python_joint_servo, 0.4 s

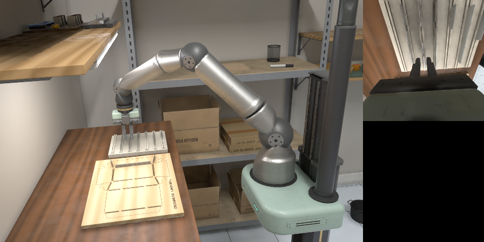R joints 21 41 -16 78 12 62 51, 563 -313 964, 0 0 -100, -100 0 0, 16. Torso joints 510. Base. Camera 456 963 1515, -9 -93 -36, -99 12 -5
arm.servo_j([0.368, 0.719, -0.275, 1.364, 0.205, 1.083, 0.895])
arm.gripper.move(0.016)
torso.move(0.510)
base.move(0.000, 0.000, 0.000)

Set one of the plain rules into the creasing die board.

arm.servo_j([0.371, 0.727, -0.273, 1.377, 0.208, 1.062, 0.890])
